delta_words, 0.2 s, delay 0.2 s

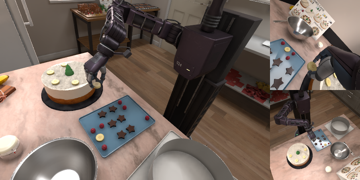R -111 364 433, -3 100 -2, -69 -4 -72, 16, tips 13 18 104, 13 58 106, 6 36 59, -8 34 53, -18 34 48. Base. Camera 527, 7 66 75, 99 -11 0

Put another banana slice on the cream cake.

R left 51 up 17 away 98 cw 12 close 4t501502500i499498500m500500500r500500500l500500500 B500500500
